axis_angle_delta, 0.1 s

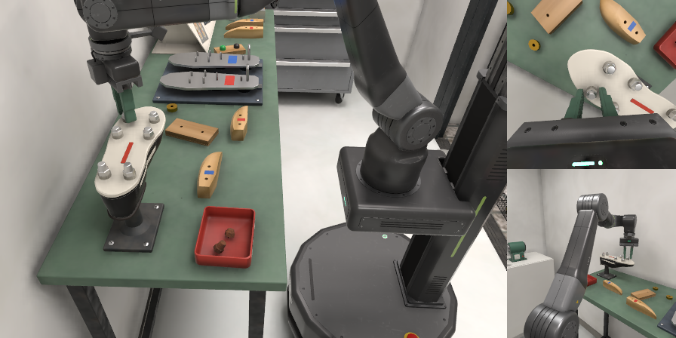R 660 144 170, 0 0 -100, -63 78 0, 27. Base. Camera 389 794 595, 2 -76 -65, -100 -5 2

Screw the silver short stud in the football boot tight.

position: 0.0 0.0 0.0; rotation: 0.00 0.00 1.00 27.5
base: 0.0 0.0 0.0
